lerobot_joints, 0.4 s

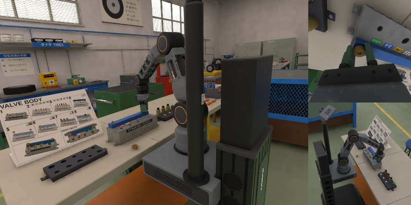R joints 14 14 113 0 52 133, 452 -95 960, 1 0 -100, -56 83 -1, 29. Torso joints 465. Base. Camera -321 617 1262, 67 -70 -24, -73 -68 -7
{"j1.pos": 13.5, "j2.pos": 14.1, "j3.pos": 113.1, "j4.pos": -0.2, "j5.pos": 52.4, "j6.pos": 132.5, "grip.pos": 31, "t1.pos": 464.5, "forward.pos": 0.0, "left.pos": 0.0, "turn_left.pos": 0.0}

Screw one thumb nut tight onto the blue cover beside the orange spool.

{"j1.pos": 13.5, "j2.pos": 14.2, "j3.pos": 113.0, "j4.pos": -0.3, "j5.pos": 52.4, "j6.pos": 141.7, "grip.pos": 0, "t1.pos": 464.5, "forward.pos": 0.0, "left.pos": 0.0, "turn_left.pos": 0.0}
